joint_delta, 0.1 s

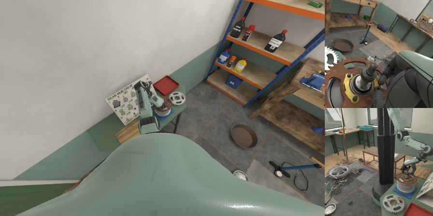R joints -12 35 54 -35 -111 133, 636 -17 143, 9 -13 -99, -57 -82 6, 5, tips 22 39 129, 24 74 131, 8 52 86, -13 49 77. Torso joints 807. Base. Head -3 58. Camera 99 -4 973, 53 -3 -85, -5 -100 0

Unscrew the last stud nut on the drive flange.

R513556396551491603499t500500500i500500500m499500503r500499503 B500500500
